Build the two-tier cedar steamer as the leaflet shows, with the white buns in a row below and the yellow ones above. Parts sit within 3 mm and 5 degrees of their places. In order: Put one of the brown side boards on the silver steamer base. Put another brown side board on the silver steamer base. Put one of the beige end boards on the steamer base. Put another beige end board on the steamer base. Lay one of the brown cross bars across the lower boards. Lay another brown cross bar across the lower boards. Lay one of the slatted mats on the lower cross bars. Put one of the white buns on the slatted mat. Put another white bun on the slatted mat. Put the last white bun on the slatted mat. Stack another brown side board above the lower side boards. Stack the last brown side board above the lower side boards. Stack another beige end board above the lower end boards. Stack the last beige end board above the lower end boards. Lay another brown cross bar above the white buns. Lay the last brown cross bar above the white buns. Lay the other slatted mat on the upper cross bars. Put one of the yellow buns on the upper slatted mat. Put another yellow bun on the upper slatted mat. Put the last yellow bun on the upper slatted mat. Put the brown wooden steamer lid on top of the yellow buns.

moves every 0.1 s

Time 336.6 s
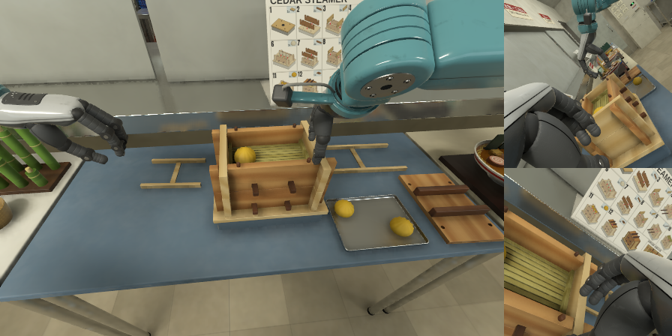C545 R534564328500600501517499599050t515514624i524579625m506579625e603514291 L438560321539591511413541474023t515472625i524434625m506434625e372544248 E495545

R561511484499487500500
R562510487499485499500
R562510490499483499500
R562510493499481500500
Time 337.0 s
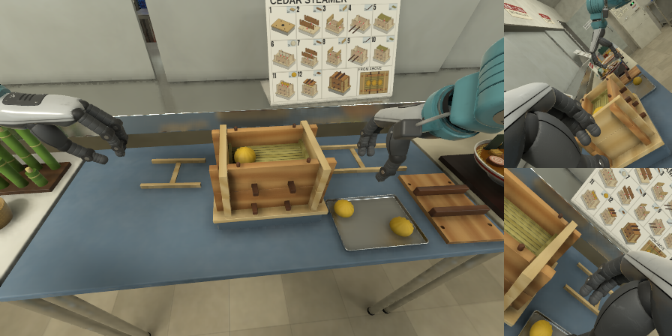C545 R561568323500600500495500600050t515514624i524579625m506579625e629528267 L438561321539591511413541474023t515472625i524434625m506434625e372544248 E495545

R562511495500480500500
R561513497500480499500
R557518498500480499500
R545529499500484499500e502519466
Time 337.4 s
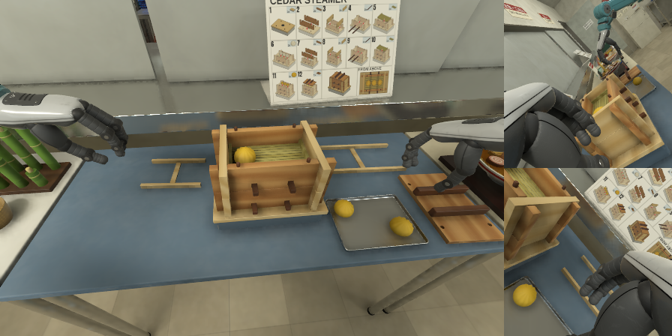C545 R583573322500600500470500595050t515514624i524579625m506579625e637541242 L438561321539591511413541474023t515472625i524434625m506434625e372544248 E495545

R532540499500489499500e500515478
R517545500500494499500
R507546500
R501547500
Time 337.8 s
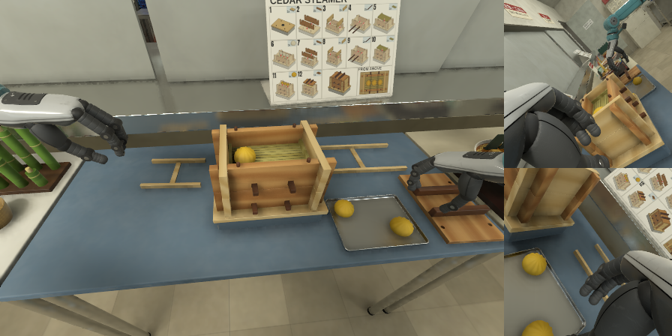C545 R595592321500600500456500590050t515514624i524579625m506579625e637545235 L438560321539591511412541474023t515472625i524434625m506434625e372544248 E495545

R500546500
R500538499
R500527499
R500514500
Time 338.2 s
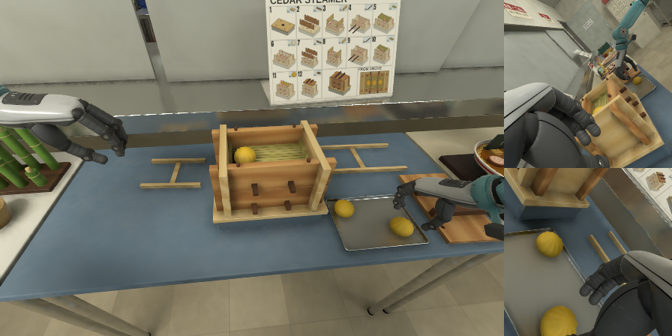C545 R595608321500600500457500590050t515514624i524579625m506579625e637544237 L438560321539591511412540474023t515472625i524434625m506434625e372544248 E495545

hold
hold
hold
hold
R499506500t500498500i500502500m500502500
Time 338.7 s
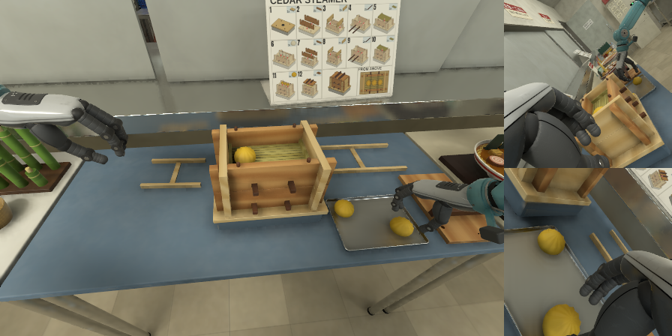C545 R595610321500600500457500590050t515514624i524579625m506579625e637544237 L438560321539591511412541474023t515472625i524434625m506434625e372544248 E495545

R499513500
R500519499t500498500m500502500
R501522499500499500500
R500515500
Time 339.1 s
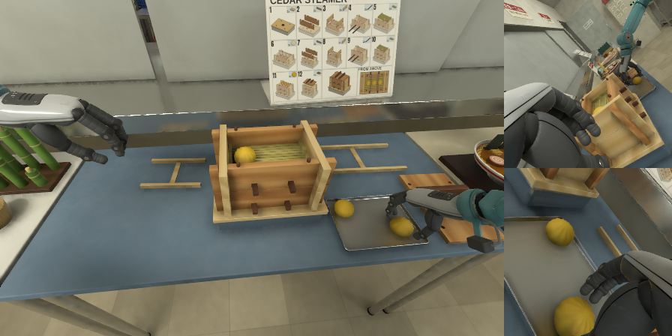C545 R595618321500600500456500590054t515512624i524581625m506581625e637544239 L438560321539591511412541474023t515472625i524434625m506434625e372544248 E495545

hold
hold
hold
Rt500506500i500495500m500495500
hold
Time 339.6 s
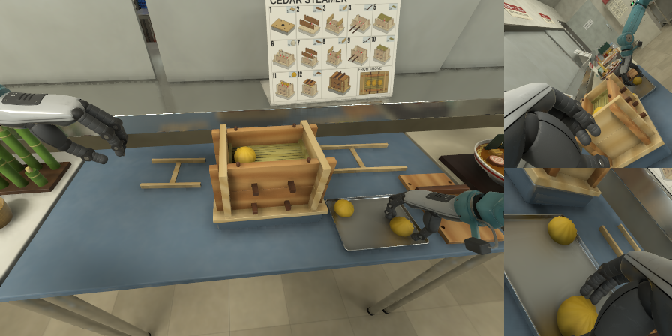C545 R595618321500600500456500590052t515513624i524580625m506581625e637544240 L438560321539591511412541474023t515472625i524434625m506434625e372544248 E495545

Ri500495500m500495500
Rt500504500i500495500m500495500
Rt500504500i500495500m500495500
Rt500499500i500495500m500495500
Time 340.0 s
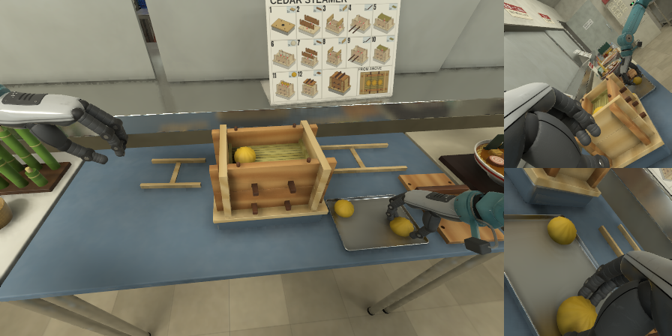C545 R595618321500600500456500590041t515518625i524574625m506574625e637544240 L438560321539591511412541474023t515472625i524434625m506434625e372544248 E495545

Rt500503500i499500500m500500499
Rt500508499i500499500m500499500
R500493500t501510499
R500479500i500496499m500496499
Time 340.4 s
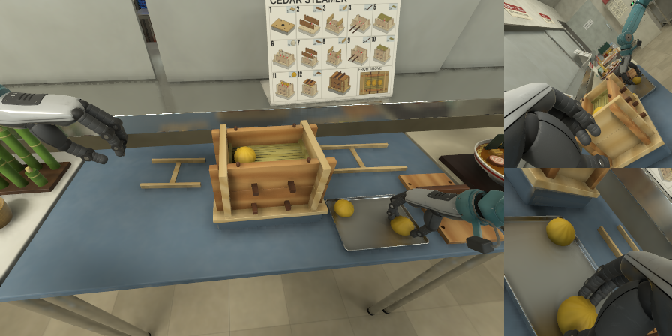C545 R595616321500600500456500590039t515520624i524574626m506575626e637544240 L438560321539591511412541474023t515472625i524434625m506434625e372544248 E495545

R500464500t500508499i499494499m500494499
R500452500
R500446500e499503492
R500444500e500503496
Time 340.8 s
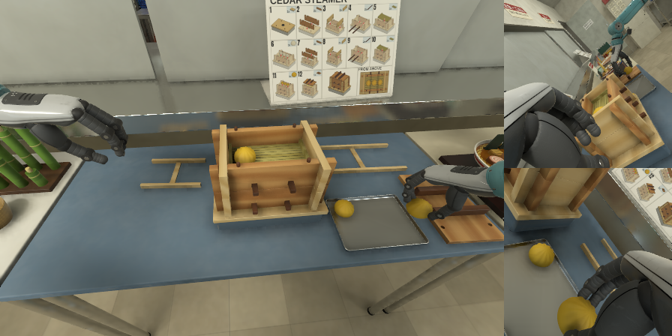C545 R595595321500600500456500590037t515520625i523572625m506572625e637545235 L438560321539591511413541474023t515472625i524434625m506434625e372544248 E495545

R499443501e500500504
R499443501500501500500
R493446507500504500500
R482451516499509500500
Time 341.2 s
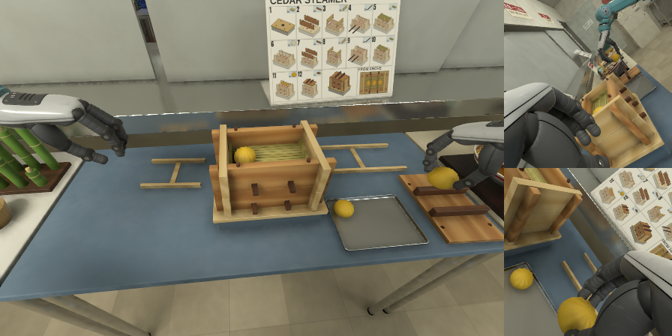C545 R593572323500600501460500592036t515521625i523572625m506572625e637543239 L438560321539591511412541474023t515472625i524434625m506434625e372544249 E495545

R468463526499516500500t501509499m500496499
R456481536500522500500
R450494541500525500500
R448499542500526500500
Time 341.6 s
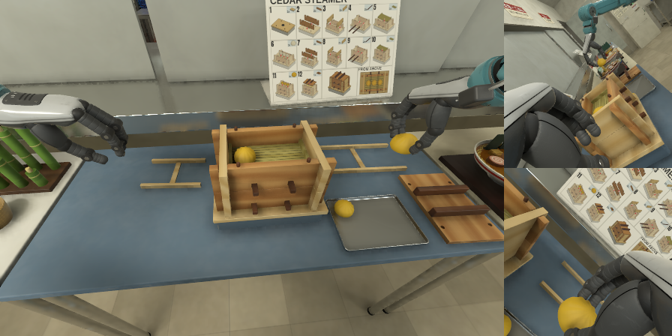C545 R574564338500600499491501600035t515522625i523572625m506572625e631531262 L438561321539591511412540474023t515472625i524434625m506434625e372544248 E495545

R446500540501525500500e459472565
R443501535501524500500e450473561
R440501528501522500500e443476555
R437501519501519500500e440482547
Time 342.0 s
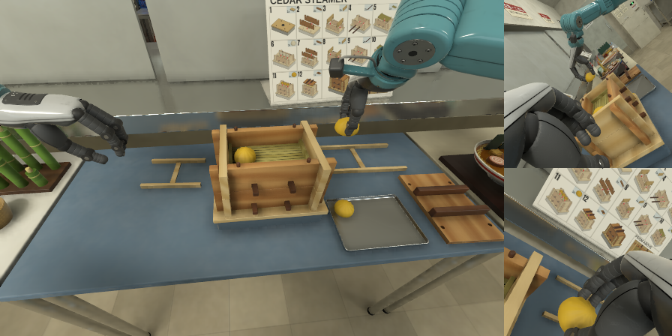C545 R553564350500600499521501598034t515522625i523572625m507572625e611520288 L438561321539591511412540474023t515472625i524434625m506434625e372544248 E495545

R435500507501515500500e440487538
R434501495501511500500e441489529
R436502487501507500500e443491522
R439505483501504500500e447494516
